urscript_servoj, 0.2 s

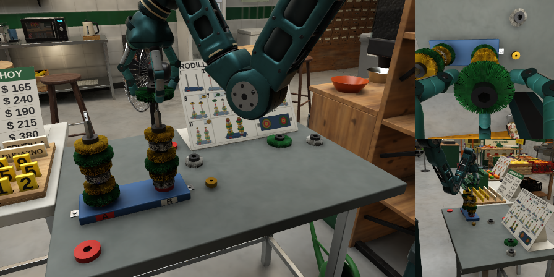R joints -12 21 128 17 -110 166, 450 108 275, 0 0 -100, -80 -60 0, 76, tips 0 -48 152, 40 23 152, -39 22 152. Torso joints 834. Base. Camera -96 447 452, 67 -61 -42, -68 -74 -2
servoj([-0.2049, 0.3605, 2.2296, 0.2963, -1.9279, 2.9025])
rq_move(124)
set_thumb([0.000, -0.048, 0.152])
set_index([0.040, 0.023, 0.152])
set_middle([-0.039, 0.022, 0.152])
set_torso([0.834])
set_base([0.000, 0.000, 0.0000])

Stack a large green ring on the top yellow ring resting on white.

servoj([-0.2122, 0.3563, 2.2341, 0.2701, -1.9225, 2.9232])
rq_move(149)
set_thumb([0.000, -0.034, 0.150])
set_index([0.015, 0.013, 0.146])
set_middle([-0.014, 0.015, 0.146])
